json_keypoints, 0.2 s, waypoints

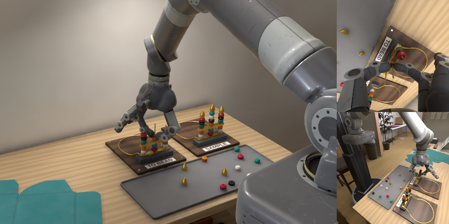R 718 -124 82, 5 2 -100, 95 31 5, 7, tips 0 -18 158, 30 111 168, 0 13 161, -30 117 164. Camera -307 724 782, 68 -60 -42, -65 -76 3
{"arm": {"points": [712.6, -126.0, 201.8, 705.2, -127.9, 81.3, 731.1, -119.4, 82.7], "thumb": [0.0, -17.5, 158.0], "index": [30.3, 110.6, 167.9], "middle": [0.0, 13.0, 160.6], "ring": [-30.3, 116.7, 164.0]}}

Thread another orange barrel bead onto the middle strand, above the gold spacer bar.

{"arm": {"points": [712.7, -126.0, 202.0, 709.0, -126.7, 81.7, 728.0, -120.5, 82.7], "thumb": [0.0, -15.6, 157.0], "index": [30.3, 110.5, 168.0], "middle": [0.0, 10.1, 159.3], "ring": [-30.3, 116.6, 164.2]}}
